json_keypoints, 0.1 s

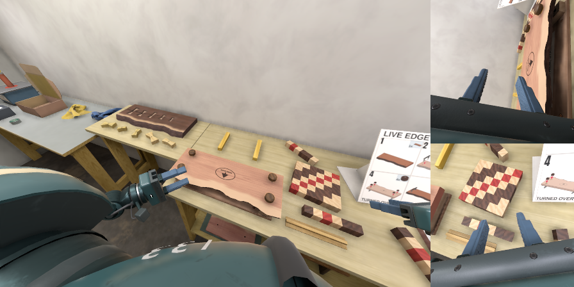R 473 -351 169, 57 28 -77, 44 -90 0, 50. L 333 236 178, 76 -65 0, -1 -1 -100, 50. Base. Camera 107 32 574, 70 28 -66, 38 -93 0
{"right": {"points": [403.8, -384.4, 261.1, 457.4, -319.7, 168.7, 487.9, -382.2, 168.8]}, "left": {"points": [241.3, 313.7, 178.9, 332.6, 236.0, 143.2, 333.4, 236.5, 213.5]}, "base": [0.0, 0.0, 0.000]}

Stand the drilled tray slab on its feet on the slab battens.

{"right": {"points": [403.9, -384.5, 261.1, 457.5, -319.7, 168.7, 488.0, -382.2, 168.7]}, "left": {"points": [236.9, 294.5, 143.7, 331.5, 220.8, 107.9, 332.3, 221.4, 178.2]}, "base": [0.0, 0.1, 0.000]}
